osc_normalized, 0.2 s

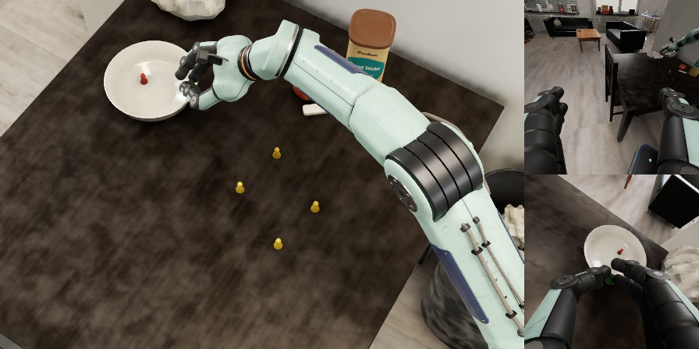R 463 -903 861, 55 -44 -71, -34 -89 29, 0, tips 0 -12 177, 15 8 178, -15 12 179. L 471 78 1107, 47 -77 -43, -82 -56 10, 152, tips 0 92 177, 15 -91 178, -15 -91 178. Camera 536 -55 2062, -12 -46 -88, -97 23 1

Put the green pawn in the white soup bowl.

[0.104, -0.181, -0.024, 0.003, 0.004, -0.056, 1.00, 0.000, 0.000, 0.000, 0.000, 0.000, 0.000, 0.000, 0.000, 0.000, 0.000, 0.000, 0.000, 0.000, 0.000, 0.000, -1.00, 0.000, 0.000, 0.000, 0.000, 0.000, 0.000, 0.000, 0.000, 0.000]
